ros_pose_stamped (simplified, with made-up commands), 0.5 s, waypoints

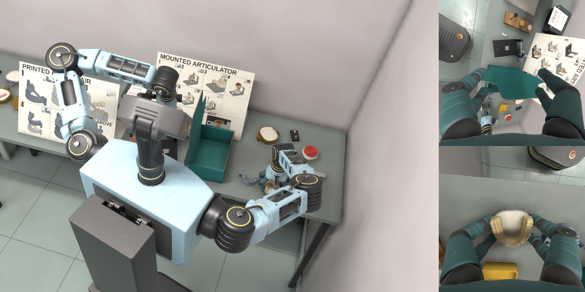R 544 -204 842, 0 0 -100, -36 93 0, 53, tips 19 -35 131, 19 35 131, -19 34 131, -19 -34 131. L 393 190 1169, 29 18 -94, 79 50 35, 82, tips 19 49 131, 19 -49 131, -19 -49 131, -19 50 131. Base. Camera -414 -388 2193, 58 27 -77, 50 -86 8
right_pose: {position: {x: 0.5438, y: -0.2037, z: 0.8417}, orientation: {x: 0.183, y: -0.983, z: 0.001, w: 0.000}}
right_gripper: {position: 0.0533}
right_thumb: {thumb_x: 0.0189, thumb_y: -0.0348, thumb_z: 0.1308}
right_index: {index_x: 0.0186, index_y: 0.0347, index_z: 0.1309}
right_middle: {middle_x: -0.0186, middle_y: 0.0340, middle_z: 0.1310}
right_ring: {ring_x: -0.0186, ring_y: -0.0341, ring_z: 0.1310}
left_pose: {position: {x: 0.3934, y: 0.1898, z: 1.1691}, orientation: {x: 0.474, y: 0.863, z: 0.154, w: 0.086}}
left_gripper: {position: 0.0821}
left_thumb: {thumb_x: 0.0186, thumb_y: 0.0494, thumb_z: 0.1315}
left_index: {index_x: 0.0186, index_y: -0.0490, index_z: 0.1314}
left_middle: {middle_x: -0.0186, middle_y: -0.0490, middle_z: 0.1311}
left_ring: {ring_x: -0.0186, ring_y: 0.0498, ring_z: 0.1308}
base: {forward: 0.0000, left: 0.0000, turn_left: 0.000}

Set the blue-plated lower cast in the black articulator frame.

right_pose: {position: {x: 0.5435, y: -0.2038, z: 0.8917}, orientation: {x: 0.163, y: -0.987, z: 0.001, w: 0.001}}
right_gripper: {position: 0.0385}
right_thumb: {thumb_x: 0.0186, thumb_y: -0.0133, thumb_z: 0.1260}
right_index: {index_x: 0.0186, index_y: 0.0011, index_z: 0.1201}
right_middle: {middle_x: -0.0186, middle_y: 0.0008, middle_z: 0.1202}
right_ring: {ring_x: -0.0186, ring_y: -0.0009, ring_z: 0.1203}
left_pose: {position: {x: 0.3933, y: 0.1899, z: 1.1693}, orientation: {x: 0.474, y: 0.863, z: 0.154, w: 0.086}}
left_gripper: {position: 0.0824}
left_thumb: {thumb_x: 0.0186, thumb_y: 0.0500, thumb_z: 0.1313}
left_index: {index_x: 0.0186, index_y: -0.0493, index_z: 0.1314}
left_middle: {middle_x: -0.0186, middle_y: -0.0494, middle_z: 0.1311}
left_ring: {ring_x: -0.0186, ring_y: 0.0500, ring_z: 0.1309}
